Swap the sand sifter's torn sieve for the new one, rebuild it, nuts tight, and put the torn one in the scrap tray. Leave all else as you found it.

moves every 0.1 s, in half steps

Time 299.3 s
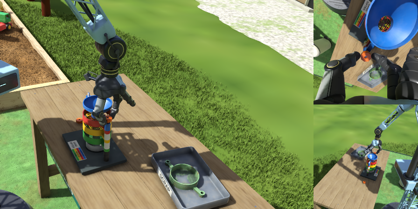C531 R474665492500600500544500590030t500472676i530621660m500526678r470623659e409506458

R497500500500524500500t500504499m500494498r500501499
R497500500500572500500t500510497i500500499m500484495r500498502
R500500500500598500500t500516494i500496503m500474490r500494505
R500498500500606500500t500518493i500493505m500472488r500491507
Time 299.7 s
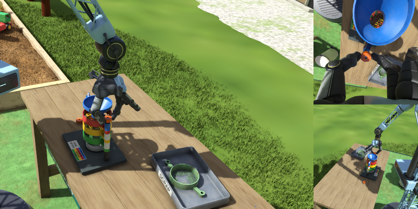C531 R474665492500600500577500564025t500475675i530618663m500523678r470621661e409504464

R500498500500606500500i500494505m500472488r500491507
R498498499500604500500t500517494i500496503m500474489r500493505
R498496499500604500500t500512496m500481493r500499501
R498498499498604499500t500503499i500501499m500494498r500504497
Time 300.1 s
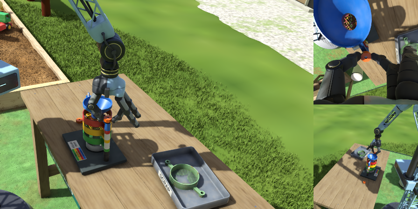C531 R474665493500600500600500491024t500476675i530610669m500523678r470608670e407503474

R498498499498596499500t500499500i500502499m500501500
R498496499500552500500
R498498499500506500500t500499500
R500500497500490500500t500499500m500500499r500504497
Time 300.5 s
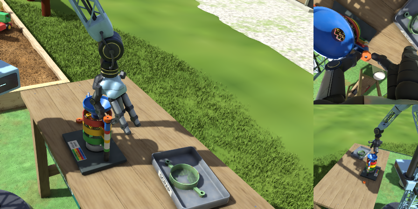C531 R474665492500600500587500451028t500474675i530611669m500526678r470610669e406502479

R500500500t500496500m500502500
Rt500495500m500504500
hold
R500500500500492500500i500508494r500508494
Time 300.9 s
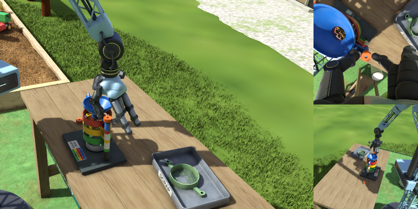C531 R474665492500600500588500453035t500470676i530610669m500528678r470611668e406502479

R500500500500456500500i500507495r500510492
R501502498500416500500e506504457
R501502498500398500500i500506495r500509493
R501500498500394500500i500506495r500508493
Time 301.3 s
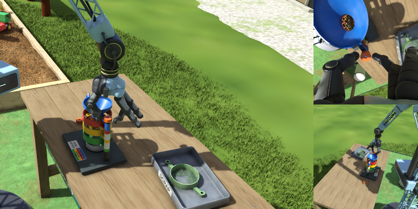C531 R474665492500600500600500504037t500469676i530617664m500529678r470618663e408503472

R499498502500394500500i500506494r500505496
R500500500500396500500i500506495m500499500r500503497
R501500498500396500500t500504500m500496500
R500500500499396502500m500495500r500501499
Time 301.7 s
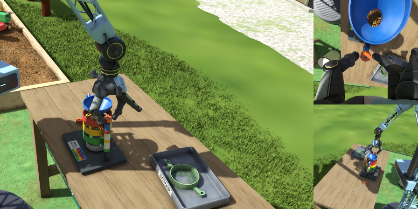C531 R474665492501600500567500574036t500469676i530624657m500528678r470622660e409505462

R499500502499430502500t500504500m500495500
R500500500502482501500t500504500m500495500
R500500500502536501500t500500501m500499500
R498500499500578500500t500507498i500498502m500488496r500500499
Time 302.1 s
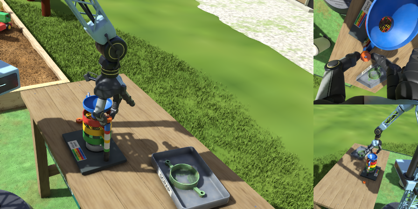C531 R474665492500600500546500589028t500473676i530625657m500524678r470622659e410506459

R500500500500600500500t500514495i500494505m500478491r500496503
R500498500500606500500t500519493i500492507m500471488r500493506
R498498499500606500500i500492507r500493505
R498498499498604499500t500518493i500492506m500472488r500495504
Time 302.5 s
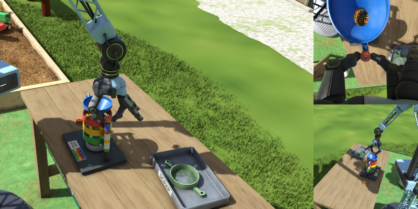C531 R474665492500600500597500525024t500475675i530618663m500522677r470614666e408504469

R500496500498604499500t500511496i500497502m500483494r500498501
R500496500500604500500t500502499i500503497m500497499r500502498
R500498500501590498500t500499500i500506495m500501500r500503498
R500498500498542499500t500499500
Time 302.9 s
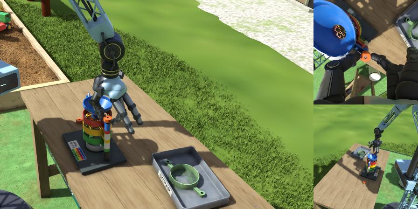C531 R474665492500600500588500453027t500473675i530617663m500524678r470613666e407503478

R500498500498486499500t500499500r500502499
R500498500500436500500t500499500m500500499
R498500499500406500500t500496500m500503500
R498500499500396500500
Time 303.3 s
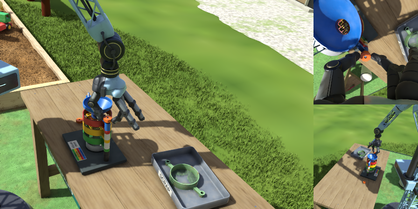C531 R474665492501600500599499488030t500472676i530619661m500525677r470615665e407503474

R500500500499394502500
R500500500499394502500t500499500i500501500m500502500
R500500500502396501500t500501500i500506495m500499500r500509492
R498500499502396501500t500504500i500505496m500496500
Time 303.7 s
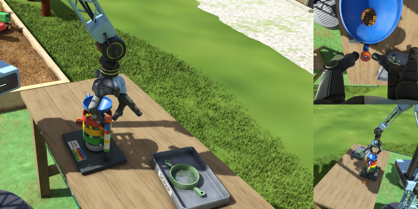C531 R474665493500600500578500562035t500469676i530621660m500527678r470616664e409504464

R500500497500400500500e507512445
R500500500500440500500t500504500m500496500
R500500500500492500500t500504500m500501500
R499500502500544500500t500501500m500497499
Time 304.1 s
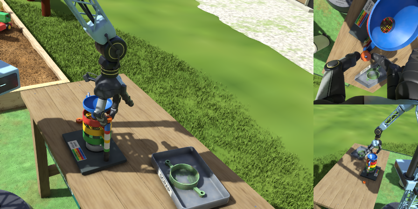C531 R474665492500600500544500590028t500473676i530625657m500525678r470620661e410506458

R500500500500584500500t500506498i500497502m500489496r500502498
R500500500500604500500t500513495i500494505m500478492r500499501
R500498500500606500500t500518493i500492507m500471488r500495504
R500498500501604498500i500492506m500473489r500493505
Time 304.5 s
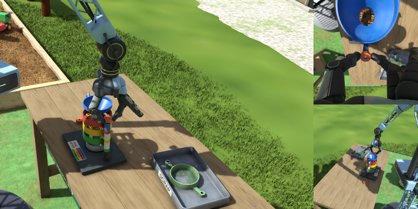C531 R474665492500600500591500540025t500474675i530620661m500522677r470618663e409504467

R498498499501604498500t500518494i500492506m500473489r500492506
R498496499500606500500t500509497i500499501m500486495r500499501
R500498500500606500500t500499500i500506496m500500501r500505496
R500498500500580500500m500501500
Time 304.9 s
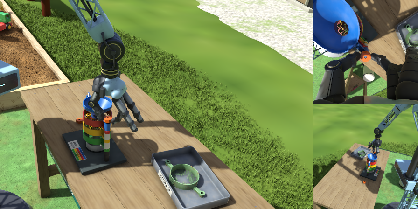C531 R474665492500600500593500463026t500474675i530617664m500523678r470614666e407503477

R500498500500530500500t500499500
R500498500500476500500m500500499
R498500499498428499500t500499500i500502498m500500499r500504497
R498500499500402500500t500497500m500503500
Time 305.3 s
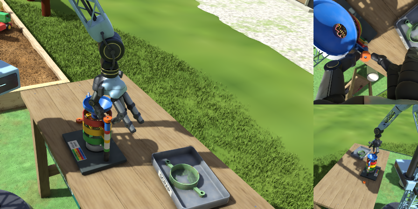C531 R474665492501600500596499472029t500472675i530618663m500524677r470614666e407503476

R500500500499394502500m500503500
R500500500499394502500t500498500i500504497
R499500502500396500500i500505496m500502500r500503498
R498500499500396500500t500501500i500508493m500499500r500507493
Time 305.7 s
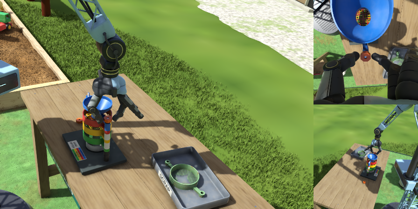C531 R474665493500600500587500549034t500470676i530618663m500527677r470618663e408504466

R500500497500396500500t500504500m500496500
R500500500500404500500
Rt500504500
R500500500502504501500t500504500m500502500
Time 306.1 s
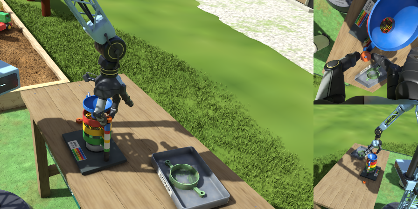C531 R474665492501600500542500591029t500473676i530622659m500525678r470619662e409506458

R500500500502554501500t500505498i500501499m500491497r500504497
R500500500500588500500t500512496i500498502m500480493r500501500
R499498502500604500500t500517493i500494505m500471488r500496503
R500498500500606500500i500491507m500473489r500491507
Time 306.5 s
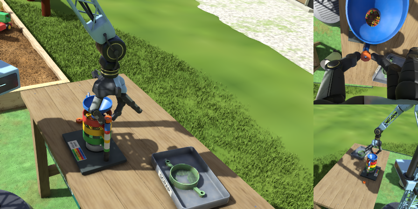C531 R474665492500600500584500555025t500474675i530619662m500523677r470619662e409504465

R500498500500606500500t500518493i500491507m500473489r500491507
R499498502500606500500t500516495m500476491
R500498500500606500500t500507498i500502499m500489497r500502499
R500496500500604500500t500499500i500506496m500499500r500505496
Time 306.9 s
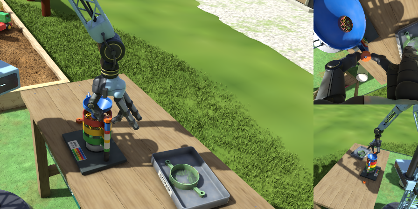C531 R474665492500600500598500478025t500475675i530611668m500523677r470610669e407503475

R500498500498570499500m500501500
R500498500498520499500
R500498500500492500500t500500499m500500499
Rt500499499m500501499
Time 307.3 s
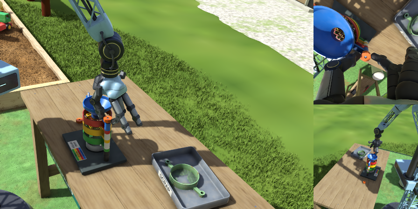C531 R474665492500600500587500452029t500473675i530616665m500525678r470611668e407502479

Rt500497499m500503499
Rt500497500
Rt500498500m500502500
R498502499500472500500t500499501i500504497m500502501r500507495
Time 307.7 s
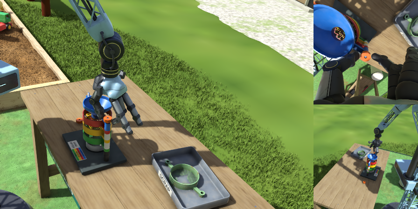C531 R474665492500600500589500454034t500470675i530616664m500527677r470611668e407503479

R498502499500430500500t500499501i500506495r500506496
R500502500500402500500t500499501i500507494r500512490
R500500500500394500500m500501501
R500500500500396500500t500499500i500504496r500508493e509508446
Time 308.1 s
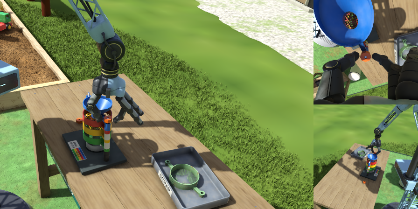C531 R474665492500600500599500516037t500469676i530621660m500529678r470620661e408503471

R498500499500396500500
R500500497500396500500t500502500m500497500
R500500500499396502500t500505500m500495500
R500500500499412502500m500495500
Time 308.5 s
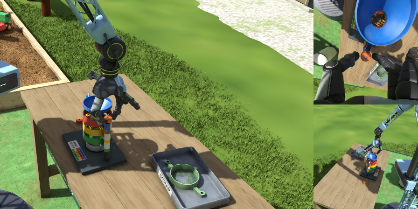C531 R474665492500600500558500581034t500470676i530620661m500527678r470624657e410505460

R500500500500460500500t500504500m500495500
R500498500500514500500t500501500m500499500
R499498502500562500500t500505499i500503497m500491497r500498502
R500500500500594500500t500512496i500499500m500480492r500494505
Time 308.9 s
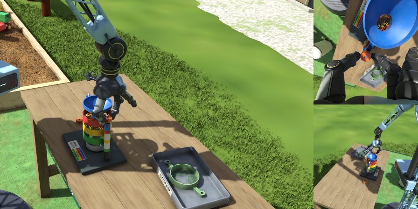C531 R474665492500600500560500580028t500473676i530620661m500525678r470624657e410505460

R498500499501606498500t500519493i500496503m500471487r500493506
R500498500501606498500i500494505m500472488r500492506
R500498500500604500500t500518493i500495504m500472488r500492506
R500498500500604500500t500514495m500477491r500495504
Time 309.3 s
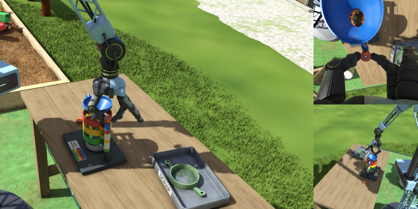C531 R474666492500600500599500514024t500475675i530612668m500523677r470615664e408504471

R500498500500604500500t500505498i500501499m500491497r500501500
R500498500500602500500t500499500i500503498m500501500r500505496
R500498500498562499500
R500498500498508499500m500501500
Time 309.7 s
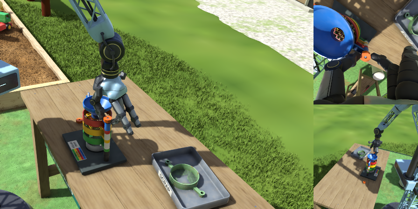C531 R474665492500600500586500450028t500473675i530612668m500525678r470617663e407503479

R500498500500454500500t500499500
R500500500500416500500t500498500m500502500
R498500499500398500500t500496500m500503500
R498500499500394500500
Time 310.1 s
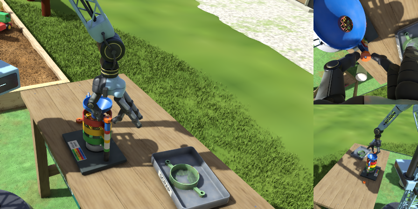C531 R474665493500600500599500489030t500472675i530613667m500526678r470618662e408503473

R501500498500394500500t500498500i500503498m500502500r500501499
R500500500500396500500i500507495m500502500r500503497
R500500500499396502500t500503500i500511491m500497500r500506495
R498500499499396502500t500504500m500496500
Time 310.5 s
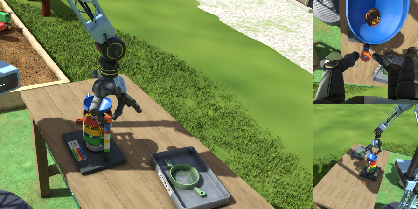C531 R474665493501600500577500563036t500469675i530617664m500528678r470620661e409505463

R501500498502420501500
R500500500502470501500t500504500m500496500
R500500500500524500500t500501500m500500501
R499500502500570500500t500505499i500500499m500490497r500497502
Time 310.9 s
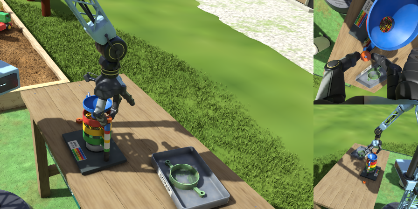C531 R475665492500600500549500587028t500473676i530623658m500525678r470625657e410506459

R497500500500598500500t500512496i500496503m500480492r500493506
R498498499500606500500t500518493i500493506m500471487r500493506
R499498502500606500500i500492506m500472488r500492506
R499498502500606500500t500518493i500494504m500472488r500492506
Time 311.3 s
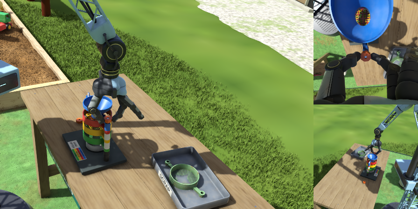C531 R474666492500600500596500530025t500475675i530615665m500523677r470618663e409504469

R500496500498606499500t500512496i500497502m500480493r500496503
R500496500498604499500t500503499i500502499m500494498r500502499
R500496500501596498500t500499500i500504497m500501500r500505496
R500498500i500502499
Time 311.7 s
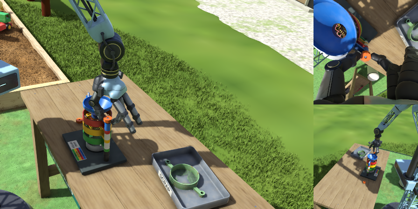C531 R474665492500600500589500455027t500474675i530614666m500524678r470616664e407503478

R500498500500498500500t500499500i500502499m500501500
R500498500498446499500e504502472
R500500500500410500500t500497500m500503500
R498500499500396500500
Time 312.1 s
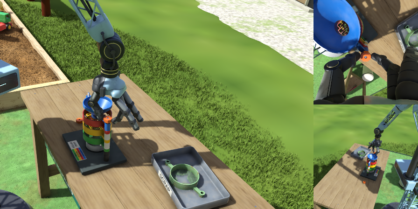C531 R474665492500600500599500484030t500472675i530614666m500525678r470618662e408503474

R500500500500394500500i500502498r500501500
R500500500499394502500t500498500i500507495m500502500r500503498
R501500498499396502500t500500501i500511490m500499500r500506495
R500500497500396500500t500504500m500496500
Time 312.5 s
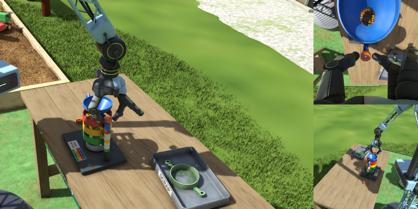C531 R474665492500600500581500559035t500470676i530616664m500528678r470620661e409504464

R498500499500396500500m500495500
R500500500500430500500t500505500m500495500
R500500500502482501500t500501500i500506495m500498500
R499500502502536501500t500507498i500503497m500488496r500501499
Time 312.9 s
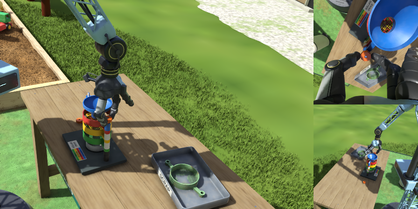C531 R474665492500600500543500590028t500473676i530620662m500525678r470621660e410506457

R498500499500578500500t500514495i500499501m500478491r500497502
R500500500500600500500t500518493i500493506m500472488r500493505
R500498500500606500500i500492506r500492506
R500498500500606500500t500518493i500492506m500473488r500495504
